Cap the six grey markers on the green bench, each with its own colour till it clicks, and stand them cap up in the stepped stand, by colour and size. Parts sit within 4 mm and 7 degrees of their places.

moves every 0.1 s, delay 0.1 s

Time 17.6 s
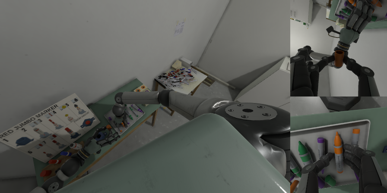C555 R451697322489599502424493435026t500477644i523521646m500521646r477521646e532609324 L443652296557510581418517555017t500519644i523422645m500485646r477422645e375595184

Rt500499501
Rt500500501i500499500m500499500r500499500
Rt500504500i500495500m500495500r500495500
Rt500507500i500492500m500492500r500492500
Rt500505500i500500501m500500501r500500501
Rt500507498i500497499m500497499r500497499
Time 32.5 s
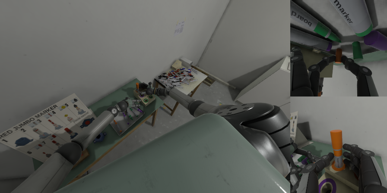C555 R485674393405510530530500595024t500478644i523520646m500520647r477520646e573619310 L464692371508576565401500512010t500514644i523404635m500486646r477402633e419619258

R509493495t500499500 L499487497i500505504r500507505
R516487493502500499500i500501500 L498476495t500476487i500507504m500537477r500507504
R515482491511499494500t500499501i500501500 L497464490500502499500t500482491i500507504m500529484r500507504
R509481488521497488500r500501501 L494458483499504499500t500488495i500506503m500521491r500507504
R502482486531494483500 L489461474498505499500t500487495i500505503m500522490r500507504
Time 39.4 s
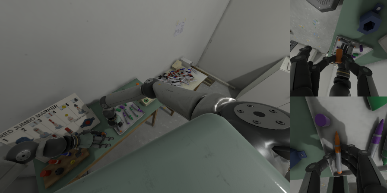C555 R444697316498600498580502560012t500483646i523513647m500513647r477513647e511592326 L433659290544580540419517556011t500516644i523423646m500487646r477422645e371593193

Rt500516493i500493497m500492497r500493497
Rt500527487i500488495m500487495r500489495
Rt500529484i500486494m500485494r500486494
R502496500501501500500i500485494
R502484500501502500500
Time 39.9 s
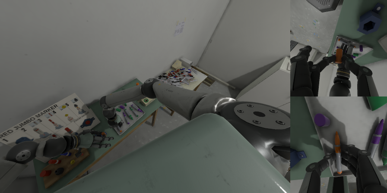C555 R444697316499600499580502560009t500486645i523513646m500512646r477512646e511592326 L433659290544580540419517556011t500516644i523423646m500487646r477422645e371593193

R502475500499512503500
R504473500498531508500t500527485
R505477500496544511500
R506480501493550513500
R507484501490550513500
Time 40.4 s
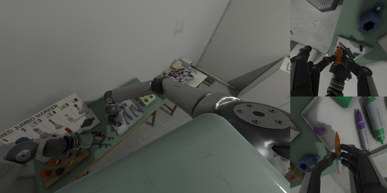C555 R445685316486599498598514514009t500486644i523513646m500513646r477512646e522592332 L433659289544580540419517556011t500516644i523423646m500487646r477422645e371593193

R507487501488550513500
R506489500486549513500
R507490500483549513500
R507491501480548513500
R508492501478547513500
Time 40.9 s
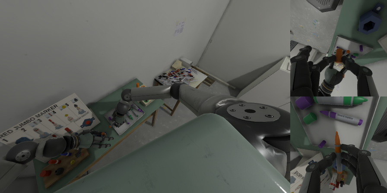C555 R447679317461592498561525425009t500486644i523513646m500513646r477512646e547603331 L432659289544580540419517556011t500516644i523423646m500487646r477422645e371593193

R508493501476544512500
R507494500474543513500
R507495500471543513500
R507495500469541513500
R507496501467539513500
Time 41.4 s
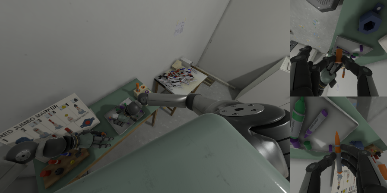C555 R450675317439579498482483403009t500486644i523513646m500513646r477512646e569613319 L432659289544580540419517556011t500516644i523423646m500487646r477422645e371593193

R507497501465537513500
R507498500463535513500
R507499500462534513500
R506499500460532513500 L496498499
R506500500459529513500 L486496499
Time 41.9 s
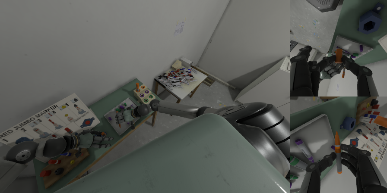C555 R453674318420560497444424468009t500486644i523513646m500513646r477512646e583621303 L432659290544580540419517556011t500516644i523423646m500487646r477422645e371593193

R505501500457527512500 L484494507500499500500
R505502500455525512500 L493490524
R506503501455522513500 L506489536500499500500
R506505501453520513500 L516490540
R506507500452517512500 L523493539499499500500
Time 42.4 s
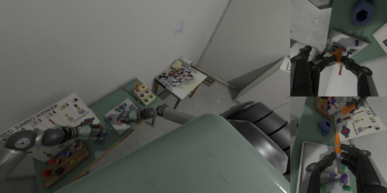C555 R455674319407537498469426560009t500486644i523513646m500513646r477512646e587627287 L429655301544580541418517555011t500516644i523423646m500487646r477422645e371596201

R506509500451515512500 L528496538
R505511499452513512500m500484493r500485493 L532500534500499500500
R503513499454510512500 L534505530
R502514499463507510500 L531508523
R501513500475504506500 L524509514t500486495i500499499m500522489
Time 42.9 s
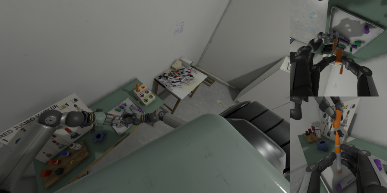C555 R457680319401513499499500600009t500486644i523513646m500512646r477512646e579632275 L445655320544580540418518554011t500516644i523423646m500487646r477422645e380607224

R501509500487501503500 L514508505
hold
R500500498 L501500499501499500500
Rt500526486
hold
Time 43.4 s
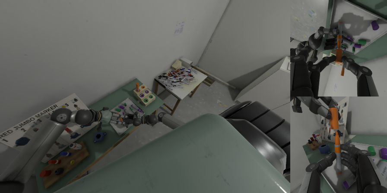C555 R457683319400508499500517598009t500486644i523513646m500512646r477512646e574634275 L450658323543580541417518553011t500516645i523422645m500487646r477422645e384611229

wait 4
L500499498
hold
hold
hold
R501503499 L502504500499500500500
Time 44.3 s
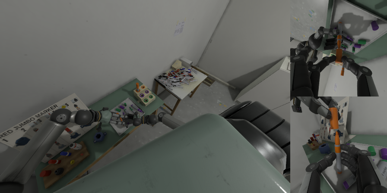C555 R457683319400508499500517599009t500486644i523513646m500512646r477512646e574634275 L450658322543580541417518553011t500516645i523422645m500487646r477422645e384611228

R501507498 L504508501498501500500
R501506498 L504507501498501500500
R501503499 L503503500
R501503498 L501503499
R501503498 L500504498
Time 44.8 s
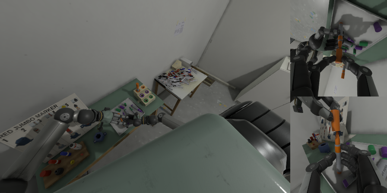C555 R457685319400507499500517599009t500486644i523513646m500512646r477512646e573634276 L451661323544581539418519553011t500516645i523422645m500487646r477422645e385612230

R501503498499500499500 L501505498
L501507498
L502510498
L502512497
L502513496
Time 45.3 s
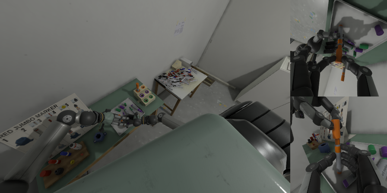C555 R457685319400508499500517598009t500486644i523513646m500512646r477512646e573634276 L452666322544581539418519553011t500516645i523422645m500487646r477422645e386613229

L501513496t500487495m500519491
L501511497
L501511496499500500500t500486494m500521490
L501512496t500483493m500525488
L501510497t500480491m500528485
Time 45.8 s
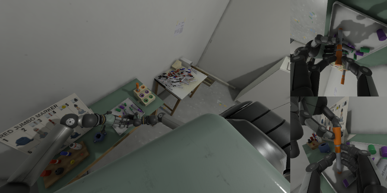C555 R457685319400508499500517598009t500486644i523513646m500512646r477512646e573634277 L452670322544581539418519553010t500515644i523422645m500488645r477422645e387614227

Ri500484493r500486494 Lt500478489m500531482
L501509496t500475487m500534480
Lt500473485m500537477
L502507498t500475486
Lt500479489
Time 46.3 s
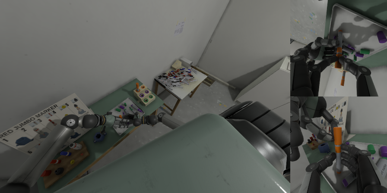C555 R457685320400508499501518598009t500486644i523514646m500513646r477511646e573634277 L452672321544581539418519553000t500509641i523422645m500493643r477422645e387615226

L502501501t500483491m500526483
L501502501t500487493i500499500m500521487r500499500
L501502501t500506503i500475484m500495503r500475484
Rt500525487i500482492 L501501501t500503502i500478486m500500501r500478487
Li500485490r500485490
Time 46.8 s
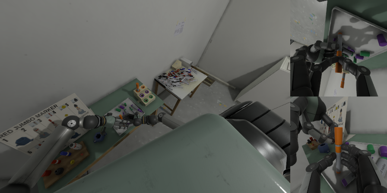C555 R457685320400507499501518598009t500486644i523514647m500513646r477511646e573634276 L452674320544581538418519553000t500509642i523410639m500494643r477410639e388615225

Li500497498r500498498
Li500501501r500502501
Li500502502
Lr500501501
hold
Li500501501r500501501
hold
L501498501
Li500499499
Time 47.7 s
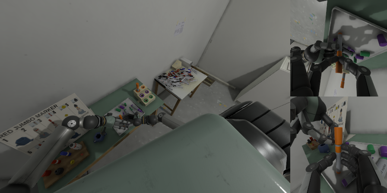C555 R457685320400508499501518598009t500486644i523514646m500513646r477511646e573634276 L452674320544581538418520553000t500510643i523404635m500493644r477404635e388615225

hold
hold
L500499499500500500500i500501500
Li500502501
hold
hold
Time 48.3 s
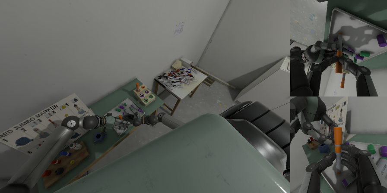C555 R457685320400508499501518598009t500486644i523514646m500512646r477511646e573634276 L451674319544581538418520553000t500510643i523405635m500493644r477404635e387615225

L500499499
hold
hold
R501503497
hold
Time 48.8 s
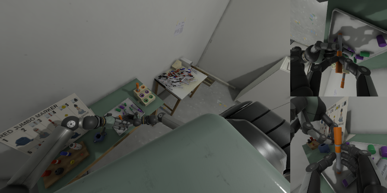C555 R457685319400508499500518598009t500486644i523514646m500512646r477511646e573634276 L451674319544581538418520553000t500510643i523405635m500494644r477404635e387615225

Lt500501500i500499500m500501500
L501500500t500505501i500496498m500495501r500497498
Lt500510502i500494495m500488502r500494495
Lt500511502i500495495m500487502r500494495
Lt500509502
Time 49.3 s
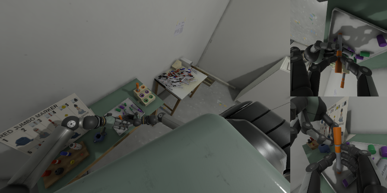C555 R457685319400508499500518598009t500486644i523513646m500512646r477512646e573634276 L451674319544581538418520553011t500516644i523402633m500487645r477401632e387615225

Lt500505501i500498498m500495501
hold
Lt500501500
L500496501i500498498
L501491504
L501484505i500497497
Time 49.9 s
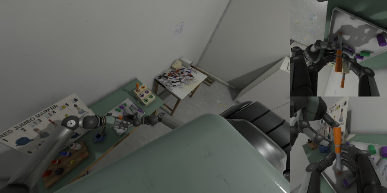C555 R457685319400508499500517598009t500486644i523513646m500512646r477512646e573634276 L451673320544581538418520553024t500522645i523404635m500480647r477398629e387615225

L499480505
L498480504i500495496
L498481503
L499487501
Li500496496
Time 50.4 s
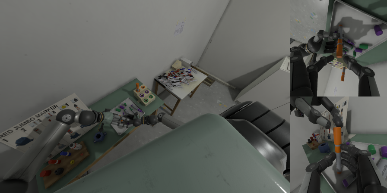C555 R457685319400508499500517598009t500486644i523513646m500512646r477512646e573634276 L451663322544581538418520553024t500522645i523402633m500480647r477398629e386612229

Li500496496
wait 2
L501499500t500496500m500504500
Lt500494500m500505500
Lm500505500
Rm500483492 Lt500494500m500505500
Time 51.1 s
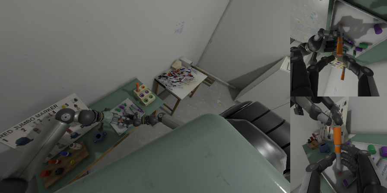C555 R457685319400508499500517598009t500486644i523513646m500512646r477512646e573634276 L451663323544581538418520553018t500519645i523401633m500483647r477398629e385612230

L501500499t500494500m500505500
Lt500495500m500505500
Lt500494500m500505500
Lt500494500m500505500
Lt500494500m500506500
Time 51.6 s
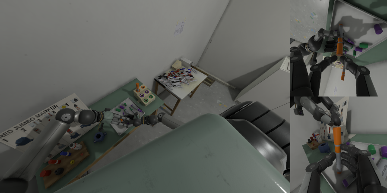C555 R457685319400508499500517598009t500486645i523513646m500512646r477512646e573634276 L451663323544581538418520553003t500511645i523401633m500490647r477398629e386612230

Lt500499499m500502499
Lt500492496i500498498m500513494r500502502
Lt500482491i500501500m500527485r500505505
Lt500479489i500505504m500530482r500506505
Lt500487493i500509507m500520489r500506505
L501500499t500494497i500510507m500510495r500506505
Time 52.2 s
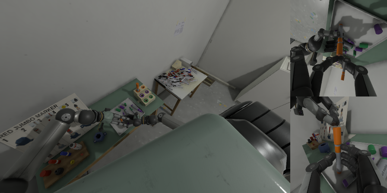C555 R457685319400508499500517598009t500486645i523513646m500512646r477512646e573634276 L451663323544581538418520553000t500506644i523405636m500495646r477402633e386612230

L501503499t500500499i500505503m500502499r500507505
L501506498i500498498r500507505
L501508497500499501500i500493495r500501501
L501510497t500490495i500490493m500518491r500499499
L502513496499500500500t500480488i500492494m500531479
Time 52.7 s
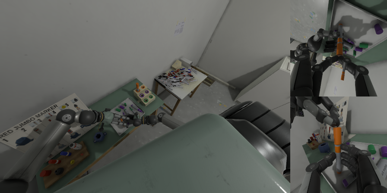C555 R457685319400508499500517598009t500486645i523513646m500512646r477511646e573634276 L451664323543581539417519553000t500507643i523414642m500493646r477410639e386612230

L502515495t500475484i500496497m500538472
L502516494t500476486i500499499r500505503
L502517494i500499499r500507504
Li500499499r500507504
L502518493t500505503i500484488m500500502r500485489
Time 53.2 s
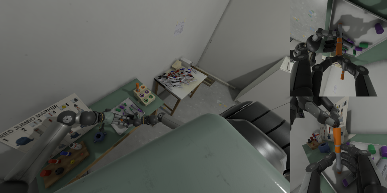C555 R457685320400508499500517598009t500486645i523513646m500512646r477511646e573634277 L451664324544580541417518553000t500505642i523413641m500494645r477412640e386613229

Lt500502503m500502502
hold
hold
L502513493495502501500t500500502m500502501
L501508494494502502500t500496498i500499499m500512494r500501500
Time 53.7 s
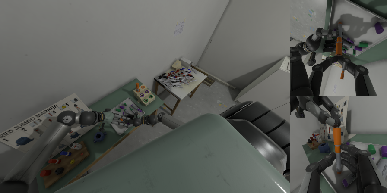C555 R457685320400508499500518598009t500486645i523513646m500512646r477511646e573634277 L451664324544580541417518553000t500506643i523399631m500494646r477398630e386613229

L501503497495502501500t500485492i500502502m500527483r500504503
L501498498t500476485i500506505m500539470r500506505
L501494499i500508506r500506505
L500491500i500508506m500538472r500506505
Li500507505r500506505
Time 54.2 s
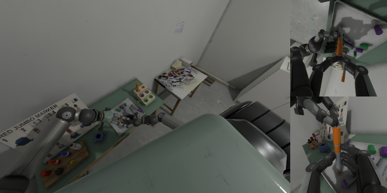C555 R457685319400508499500518598009t500485645i523512646m500512646r477511646e573634276 L452663323544583536418520554000t500505643i523404635m500495646r477403634e386611232

L500498500i500507504r500507505
Li500506504r500507504
Li500505503r500504503
L500498499t500478486i500505503m500537472r500502501
L498492498t500486491i500499499m500527482r500497498
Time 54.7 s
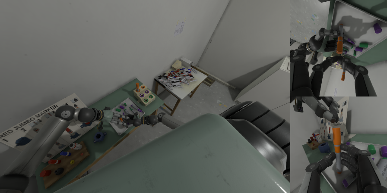C555 R457685319400508499500518598009t500485645i523512646m500512646r477511646e573634276 L451662323544583536418520554000t500505643i523414641m500495646r477412640e386611233

L494486496499499500500t500502498i500490493m500506495r500491493
L486483493497494498500t500513502i500487491m500489501e485485498
R501502498 L480483492494488496500t500513502i500487491m500487502e481481494
R503495498501501499500m500484493r500488495 L478489495490481493500i500489492r500493494e487486494
R508486499501503500500 L480496500488476492500m500494501r500496497e490487498
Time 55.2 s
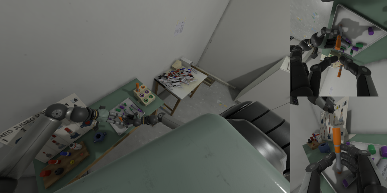C555 R457685319400508499500518598009t500485645i523512646m500512646r477511646e573634276 L446654321543583536414525544008t500514644i523404635m500488646r477406637e380605231

R518475510502507501500 L484502505487473492500t500502500r500495496e494491503
R527472523504510501500 L487505510487472492500m500500499r500496497
R531474534505511502500 L492509514487471493500t500499500i500498498m500501500r500496497
R531477540504510502500 L494512518488471495500r500496497
R529481544503510501500 L497514520490472497500r500496496
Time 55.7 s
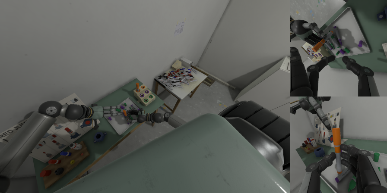C555 R468674329401507513514512598009t500485645i523512646m500512646r477512646e583632268 L437656325538585536411544490018t500519644i523399631m500483647r477402633e379603234

R527483545503510501500 L498516521491472499500m500501500r500496496
R526484545504510501500 L501517522493474501500
R526485547504510501500 L504518523494476503500t500499501m500501500
R524487547503509501500 L507519523496479505500
R523489549503509500500 L509519523498481506500
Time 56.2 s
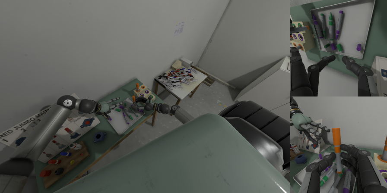C555 R483665354405504531531507595009t500485645i523512646m500512646r477512646e587630270 L436666337521591537429540442016t500518644i523399631m500484647r477398629e388607245

R522490549503510500500 L510519522499484507500
R520492548503510500500 L511519520499487509500
R518494550503509500500 L513518519500489510500e532506523
R516496552503509500500 L516518519500490510500
R511502548503509500500 L517518516500492508500
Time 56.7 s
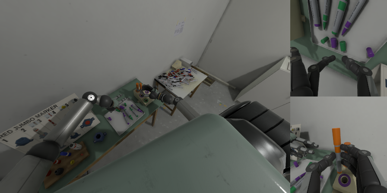C555 R495660382412502547547502588009t500485645i523512646m500512646r477512646e584629281 L441677349496593536445528422015t500517645i523399631m500484647r477397629e403611258

R505505544503508500500 L517516514500495507500
R500507531502506500500 L513513508501497506500
R497507515501503499500 L507508503501498503500
R497504504500502499500 L503504500
R499500500
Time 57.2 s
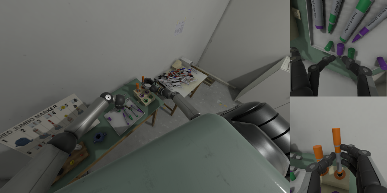C555 R497664402418500557557498582009t500485645i523512646m500512646r477512646e575628293 L448685355482592535450522416015t500517645i523399631m500484647r477397629e415611266

hold
hold
L500499499
hold
hold
hold
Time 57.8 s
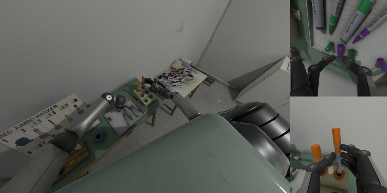C555 R497664403419500558558498581009t500485645i523512646m500512646r477512646e575628294 L449686356482592535450522416015t500517645i523399631m500484647r477397629e416611266

R499498498 L499499498
R498498497 L499499498
L499499498500500501500
hold
hold
L497499500494500499500
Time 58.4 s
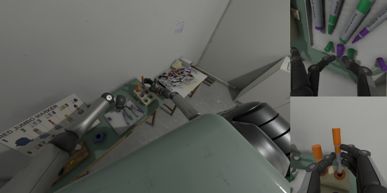C555 R497664402419500558558498581009t500485645i523512646m500512646r477512646e575628293 L449686355481592535450521416015t500517645i523399631m500484647r477397629e416611266

L495500501488500498500
L496500501485500498500
L496501500485500498500
L497501500485500498500
L496500500485500499500
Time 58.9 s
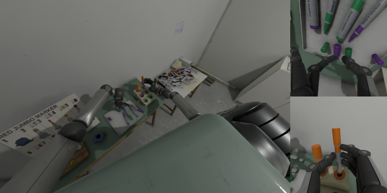C555 R497664402419500558558498581009t500485645i523512646m500512646r477512646e575628293 L446687356485598512450503413015t500517645i523399631m500485647r477397629e425605275

L497499500487499499500
L497499501488499499500e535462526
L497500501489500499500e531468519
L499502495489500499500
L499501493492500499500
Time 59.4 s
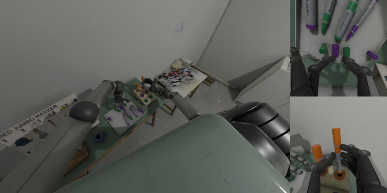C555 R497664402419500558558498581009t500485645i523512646m500512646r477512646e575628293 L446687357487598488450483415015t500517645i523399631m500485647r477397629e443587289

hold
hold
hold
hold
hold
hold
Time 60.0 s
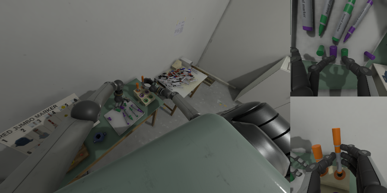C555 R497664402419500558558498581009t500485645i523512646m500512646r477512646e575628293 L446687356488598483450479416015t500517645i523399631m500485647r477397629e444586290

L499498496
L499498495
hold
hold
L500488497e497497501
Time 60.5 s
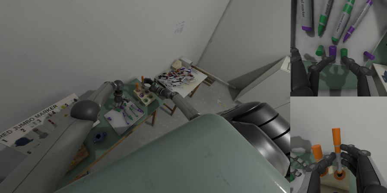C555 R497664402419500558558498581009t500485645i523512646m500512646r477512646e575628293 L446687356488598483450479416015t500517645i523399631m500485647r477397629e444586290

L500479498501500500500t500503500m500497500e494495502
L499481500504501499500t500506500m500494500e493494502
L498489496505501498500e493495502
L496491494505500497500e489499500
L497494491504500497500e485507496
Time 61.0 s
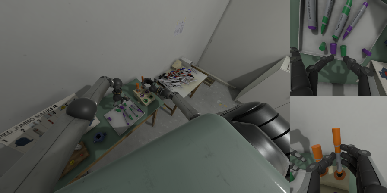C555 R497664402419500558558498581009t500485645i523512646m500512646r477512646e575628293 L445680356489599489449485415024t500522645i523399631m500480647r477397629e441583291

L498495491503501497500e483511494
L498496492502501498500
L498496494503501498500
L499496495503501498500
L498497494503501498500
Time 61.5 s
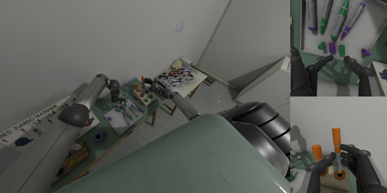C555 R497664402419500558558498581009t500485645i523512646m500512646r477512646e575628293 L444678354493600496447493416027t500523645i523399631m500479647r477397629e431590287

L497496494505502498500
L495496493506503497500
L495496492506503497500e478511485
L495496490506504497500e475510483
L495495489508505497500
